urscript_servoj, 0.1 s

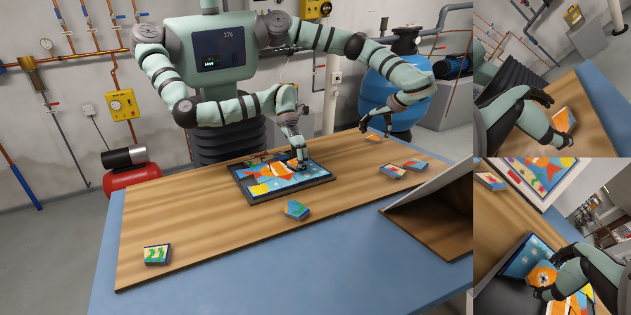R joints 57 1 -66 81 51 -119 128, 438 105 49, 0 -1 -100, 99 -17 0, 46, tips 13 9 105, 18 67 106, 3 67 106. L joints 45 66 -53 67 147 -132 -103, 387 451 46, -1 0 -100, 94 35 -1, 62, tips 13 -2 104, 18 -76 106, 4 -77 105. Torso joints 281. Base. Camera 999 -242 434, -85 24 -48, 33 94 -10
servoj([1.0011, 0.0094, -1.1538, 1.4222, 0.8860, -2.0735, 2.2399]) # right
rq_move(111) # right
set_thumb([0.013, 0.009, 0.105]) # right
set_index([0.018, 0.067, 0.106]) # right
set_middle([0.003, 0.067, 0.106]) # right
servoj([0.7909, 1.1549, -0.9334, 1.1781, 2.5657, -2.3071, -1.8003]) # left
rq_move(59) # left
set_thumb([0.013, -0.002, 0.104]) # left
set_index([0.018, -0.076, 0.106]) # left
set_middle([0.004, -0.077, 0.105]) # left
set_torso([0.281])
set_base([0.000, 0.000, 0.0000])

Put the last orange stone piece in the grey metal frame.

servoj([0.9878, 0.0375, -1.1602, 1.4643, 0.8565, -2.0319, 2.2498]) # right
rq_move(158) # right
set_thumb([0.013, 0.014, 0.105]) # right
set_index([0.018, 0.064, 0.105]) # right
set_middle([0.003, 0.065, 0.105]) # right
servoj([0.7924, 1.1472, -0.9338, 1.1721, 2.5610, -2.3055, -1.8001]) # left
rq_move(77) # left
set_thumb([0.013, -0.007, 0.104]) # left
set_index([0.018, -0.072, 0.106]) # left
set_middle([0.004, -0.072, 0.105]) # left
